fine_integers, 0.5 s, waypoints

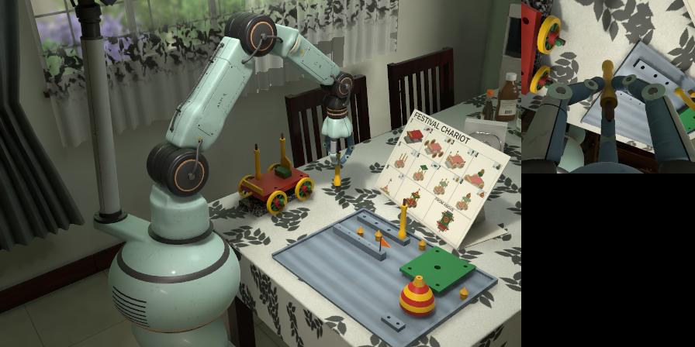R 496 -166 192, 2 0 -100, -29 -96 0, 11, tips 0 -13 146, 12 6 147, -11 6 146. Base. Camera -853 -871 961, 71 53 -47, 57 -82 -6
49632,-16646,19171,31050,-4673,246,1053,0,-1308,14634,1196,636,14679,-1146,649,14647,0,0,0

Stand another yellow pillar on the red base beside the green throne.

52804,-3883,20728,31142,-4318,465,0,0,-815,14420,502,257,14357,-533,342,14344,1,0,0
